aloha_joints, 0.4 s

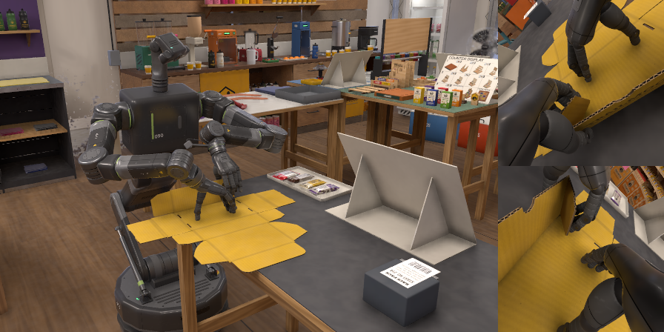R joints 81 26 -68 72 99 -71 -51, 572 -52 15, 2 3 -100, 1 100 3, 96, tips 16 -11 122, 21 104 125, 4 105 126, -13 105 122, -28 103 103. L joints 76 26 -72 119 36 -100 78, 476 40 34, 4 0 -100, -100 3 -4, 30, tips 15 -32 124, 21 -83 125, 4 -71 125, -12 -59 121, -28 -91 109. Torso joints 187. Base. Camera 1794 -678 643, -80 50 -32, 53 84 -2
[1.332, 0.457, -1.264, 2.084, 0.621, -1.743, 1.353, 0.31, 0.015, -0.032, 0.124, 0.021, -0.083, 0.125, 0.004, -0.071, 0.125, -0.012, -0.059, 0.121, -0.028, -0.091, 0.109, 1.421, 0.449, -1.195, 1.255, 1.733, -1.239, -0.892, 1.00, 0.016, -0.011, 0.122, 0.021, 0.104, 0.125, 0.004, 0.105, 0.126, -0.013, 0.105, 0.122, -0.028, 0.103, 0.103, 0.187, 0.000, 0.000, 0.000]

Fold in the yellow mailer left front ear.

[1.334, 0.456, -1.263, 2.083, 0.623, -1.745, 1.352, 0.00, 0.018, -0.058, 0.113, 0.021, -0.067, 0.123, 0.004, -0.062, 0.122, -0.012, -0.072, 0.121, -0.028, -0.090, 0.109, 1.410, 0.440, -1.215, 1.238, 1.720, -1.246, -0.896, 0.89, 0.016, -0.006, 0.123, 0.021, 0.105, 0.124, 0.005, 0.099, 0.127, -0.013, 0.105, 0.122, -0.028, 0.103, 0.103, 0.186, 0.000, 0.000, 0.000]
